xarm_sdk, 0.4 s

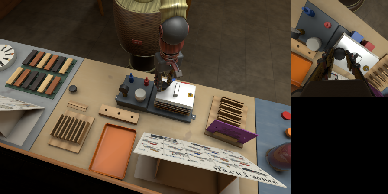R 547 214 160, 0 0 -100, -56 83 0, 35. Base. Camera 983 227 785, -49 -10 -87, -23 97 2
arm.set_servo_cartesian([546.9, 214.2, 159.8, -179.9, -0.1, -145.7])
arm.set_gripper_position(225)
base.move(0.0, 0.0, 0.0)

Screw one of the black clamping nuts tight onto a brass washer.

arm.set_servo_cartesian([547.8, 214.6, 158.7, -179.8, -0.2, -145.5])
arm.set_gripper_position(297)
